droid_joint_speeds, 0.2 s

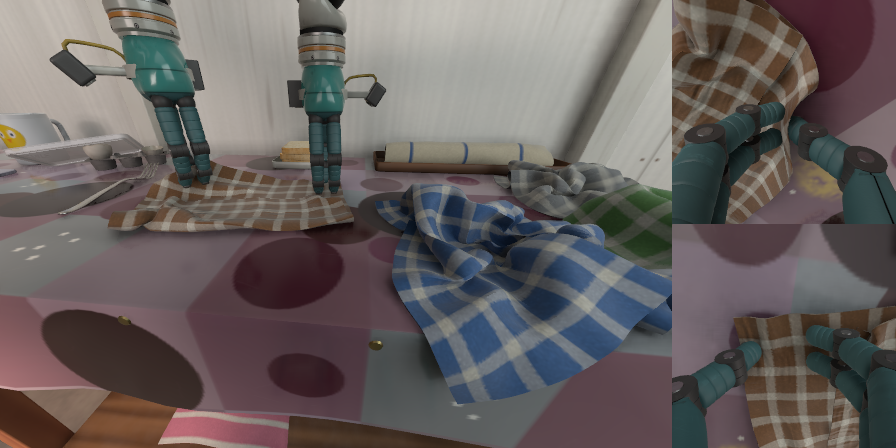R joints 117 26 -80 74 92 -85 -118, 529 61 817, 0 -1 -100, -98 -17 0, 34, tips 0 -26 146, 12 24 146, -12 25 147. L joints 132 78 -113 114 -78 66 104, 474 243 837, 0 0 -100, 68 74 0, 0, tips 0 8 146, 12 -7 147, -12 -8 147. Torso joints 375. Base. Head 6 29. Camera 184 9 925, 87 9 -48, 10 -99 0

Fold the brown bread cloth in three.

[0.01, 0.01, 0.00, 0.01, 0.00, -0.01, 0.01, 0.73, 0.000, 0.000, 0.000, 0.000, 0.005, 0.005, 0.000, -0.001, -0.001, 0.00, 0.00, 0.00, 0.01, 0.00, 0.00, 0.01, 1.00, 0.000, 0.000, 0.000, 0.000, 0.000, 0.000, 0.000, 0.000, 0.000, 0.000, 0.000, 0.000, 0.00, 0.00, 0.00]
